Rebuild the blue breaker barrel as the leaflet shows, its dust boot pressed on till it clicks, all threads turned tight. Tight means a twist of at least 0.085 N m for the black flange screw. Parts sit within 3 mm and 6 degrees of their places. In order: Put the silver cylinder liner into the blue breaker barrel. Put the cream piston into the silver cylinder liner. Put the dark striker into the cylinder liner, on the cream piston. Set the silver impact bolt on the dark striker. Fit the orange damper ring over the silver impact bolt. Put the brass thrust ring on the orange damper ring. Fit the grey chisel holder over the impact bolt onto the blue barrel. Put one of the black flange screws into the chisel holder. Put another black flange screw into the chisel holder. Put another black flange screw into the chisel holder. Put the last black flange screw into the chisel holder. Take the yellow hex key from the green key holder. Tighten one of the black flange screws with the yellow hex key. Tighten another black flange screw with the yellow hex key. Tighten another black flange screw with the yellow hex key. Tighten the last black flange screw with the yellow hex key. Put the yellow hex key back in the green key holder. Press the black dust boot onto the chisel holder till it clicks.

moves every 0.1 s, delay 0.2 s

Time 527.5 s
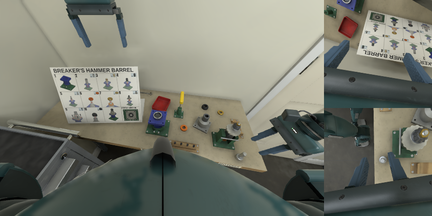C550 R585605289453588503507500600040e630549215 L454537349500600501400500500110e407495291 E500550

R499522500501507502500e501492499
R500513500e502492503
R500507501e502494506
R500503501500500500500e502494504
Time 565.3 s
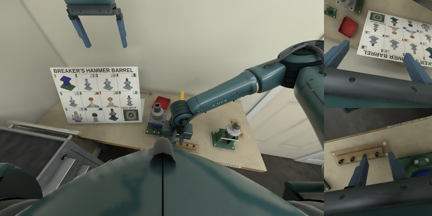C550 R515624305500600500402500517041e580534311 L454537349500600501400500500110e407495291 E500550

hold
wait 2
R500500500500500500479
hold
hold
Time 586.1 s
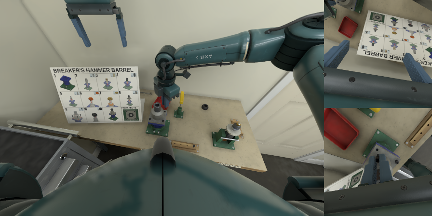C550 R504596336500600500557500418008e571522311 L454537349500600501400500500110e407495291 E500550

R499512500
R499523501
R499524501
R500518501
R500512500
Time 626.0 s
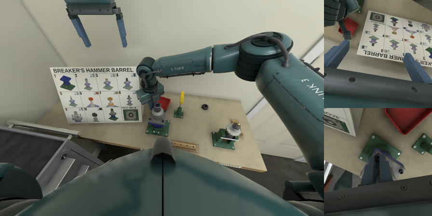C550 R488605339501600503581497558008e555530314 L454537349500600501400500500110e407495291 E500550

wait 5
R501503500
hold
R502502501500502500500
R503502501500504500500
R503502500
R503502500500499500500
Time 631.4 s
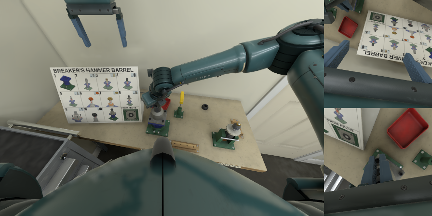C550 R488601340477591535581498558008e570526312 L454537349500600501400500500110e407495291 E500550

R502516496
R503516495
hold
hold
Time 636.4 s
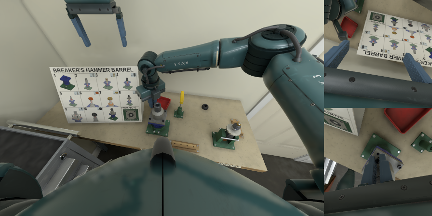C550 R488601339494599511583499556008e560527313 L454536349500600501400500500110e407494291 E500550

R499504500508499506500
R500504500503499503500
hold
R500501500
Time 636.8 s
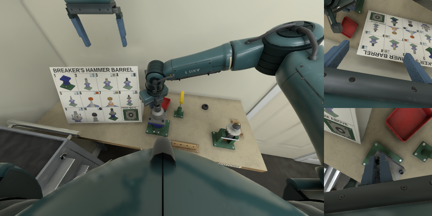C550 R488602340486597520582500557008e565526313 L454536349500600501400500500110e407494291 E500550

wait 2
R500501500
R500502500
R500503500
R500504500e497497500
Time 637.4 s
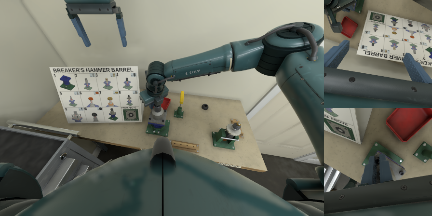C550 R488603340486597520582500557008e565527313 L454536349500600501400500500110e407494291 E500550

R500504500499501500500e498498500
R500504500499501499500e496503501
R500504500499500499500e497504501
R500504500499500499500
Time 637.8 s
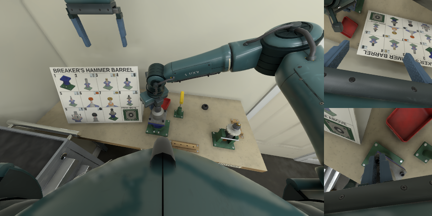C550 R488605340486597520583500556008e564527313 L454537349500600501400500500110e407495291 E500550

R500503500499500499500
R500503500499500499500
R500503501498500499500
R500503501
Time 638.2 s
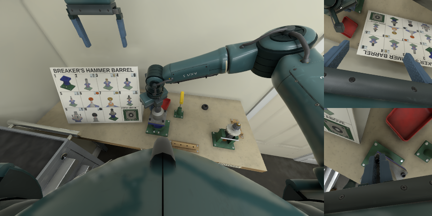C550 R488607340488598518583500556008e563528313 L454537349500600501400500500110e407495291 E500550

hold
R499501500
hold
hold
R500500500
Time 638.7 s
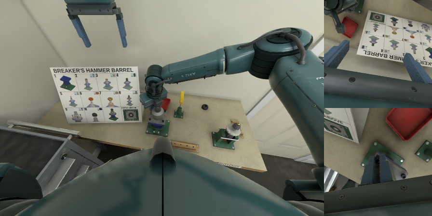C550 R488607340489598517583500556008e562529314 L454537349500600501400500500110e407495291 E500550

R500500500500500500530
hold
hold
hold
hold
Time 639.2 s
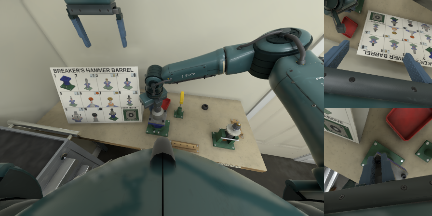C550 R488607340489598517583500556023e562529314 L454537349500600501400500500110e407495291 E500550

hold
R500492500499496499500
R500479501499490499500
R503471504499481499500
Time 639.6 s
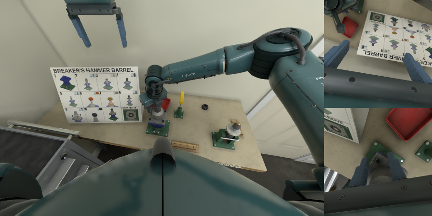C550 R488607340489598516583500556038e562528314 L454537349500600501400500500110e407495291 E500550

R508471508498471498500
R513475516498463497500
R518479524498457496500
R524483528498452495500
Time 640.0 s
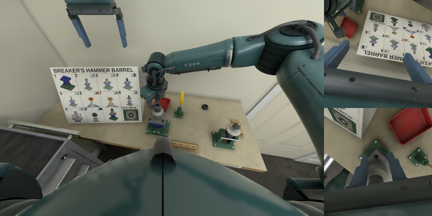C550 R491595343486599509554500584038e567525313 L454537349500600501400500500110e407495291 E500550

R529487530499449495500
R531489528500450495500
R533489522500453496500
R534488512501456496500
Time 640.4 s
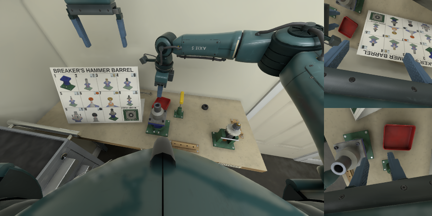C550 R502588355490599499487500599038e568527313 L454537349500600501400500500110e407495291 E500550

R534488501501458496500
R533490492502459496500
R530495487502461497500
R526501486502465498500
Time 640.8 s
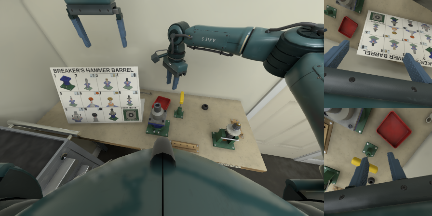C550 R514584357495600496437500578038e576526311 L454537349500600501400500500110e407495291 E500550

R519508489502471498500
R511514493501476499500
R505520497501476499500
R503520499501480499500
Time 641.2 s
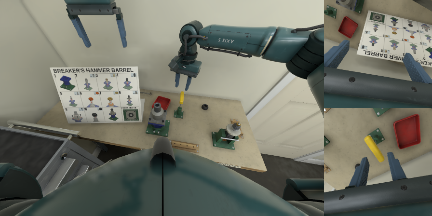C550 R524586352499600499407500537038e585527308 L454537349500600501400500500110e407495291 E500550

R501515499501489499500
R500509500
R499504500
hold
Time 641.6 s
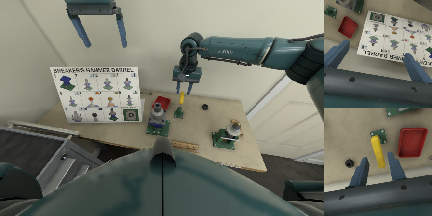C550 R525593352501600500402500519038e585530308 L454537349500600501400500500110e407495291 E500550

R500501500
hold
R500500500
hold
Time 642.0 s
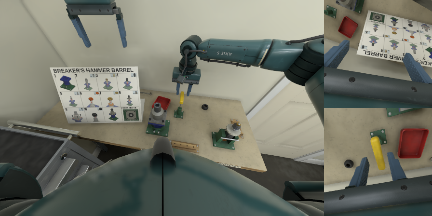C550 R525593352501600500402500519038e585531309 L454537349500600501400500500110e407495291 E500550

R500502500
R500507502499499501500
R500514502499498501500
R499521501e498506501
R500524500
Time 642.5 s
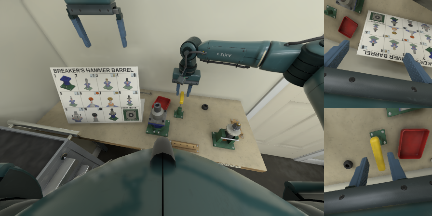C550 R525597352500600499402500518038e585532309 L454537349500600501400500500110e407495291 E500550

R500523500
R500521500
R500518500
R500513500
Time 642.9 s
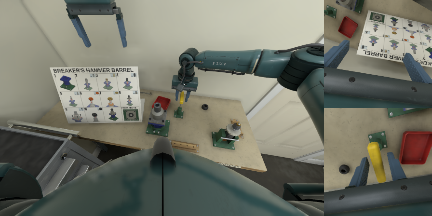C550 R525607352500600499402500518038e584536309 L454537349500600501400500500110e407495291 E500550

R500506500
R500502500
hold
hold
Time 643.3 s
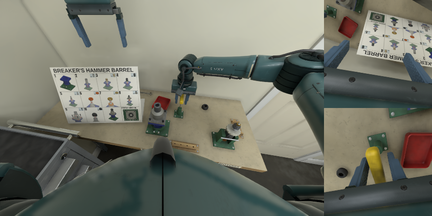C550 R525609352500600500402500518038e584538309 L454537349500600501400500500110e407495291 E500550

R500500500500500500462
hold
hold
hold
hold
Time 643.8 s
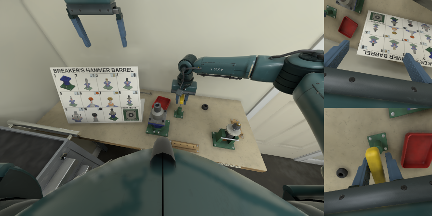C550 R525609352500600500402500518022e584538309 L454537349500600501400500500110e407495291 E500550

hold
R500492500
R500478500
R500463501
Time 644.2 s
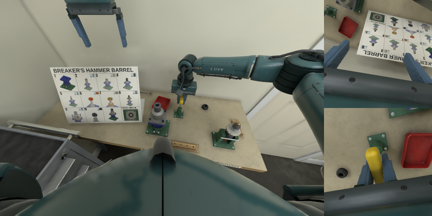C550 R525609352500600500402500518017e584537309 L454537349500600501400500500110e407495291 E500550

R500453500500499500500
R497452498500496500500
R491455494500493500500
R484459489500489500500
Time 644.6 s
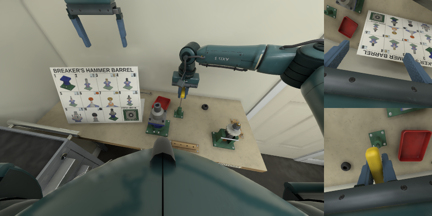C550 R525593352499600500401499516017e585529308 L454537349500600501400500500110e407495291 E500550

R477460484500487499500
R472460480499486499500
R468462478499486500500
R467464476500486500500
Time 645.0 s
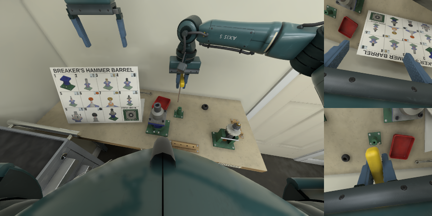C550 R516573346500600500400500497017e580521309 L454537349500600501400500500110e407495291 E500550

R466465475500486500500e476478500
R466466475500486500500
R467470477500487500500
R470478479499489500500
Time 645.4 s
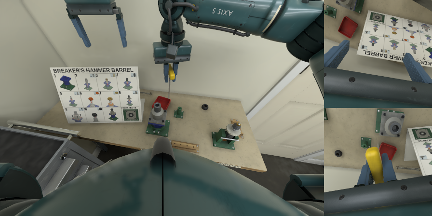C550 R504560337500600500402500480017e571513309 L454537349500600501400500500110e407495291 E500550

R474488482499491501500
R479497485500493501500
R484504488500494500500
R488512491500494500500
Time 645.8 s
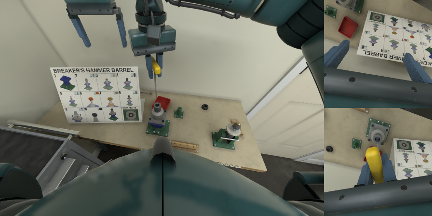C550 R491553327500600499407500463017e562509309 L454537349500600501400500500110e407495291 E500550

R490523493500493500500
R493533495500491501500
R496540497500489500500
R498540498500490500500
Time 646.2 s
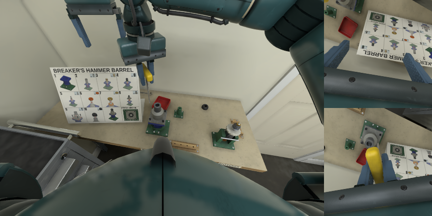C550 R487559324500600500410500456017e559514311 L454537349500600501400500500110e407495291 E500550

R499533498500491500500
R500523499500494500500e501509502
R500515500
R500508501
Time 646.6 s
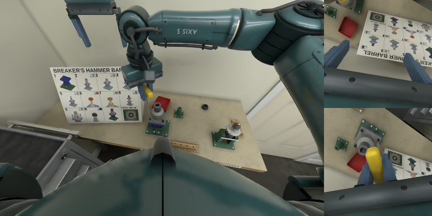C550 R486575324500600500418500443017e559521312 L454537349500600501400500500110e407495291 E500550

R500504500
hold
hold
hold
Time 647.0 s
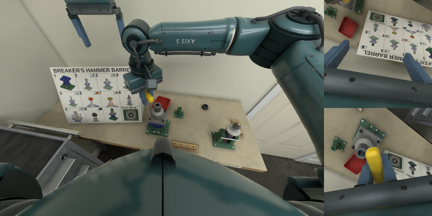C550 R486578324500600500418500443017e559521313 L454537349500600501400500500110e407495291 E500550

R500504500500507500500
R500508499500513500500
R500511498500510500500
R500509499500508501500
R500506500500523501500
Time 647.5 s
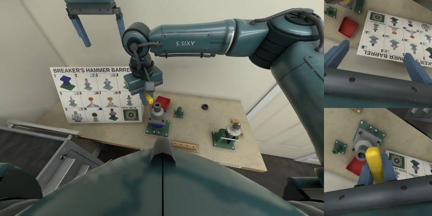C550 R486580323500600500412500453017e559522313 L454537349500600501400500500110e407495291 E500550

R500504500500543500500
R499503500500554500500e499491498
R500501500500557500500
R500501500500557501500
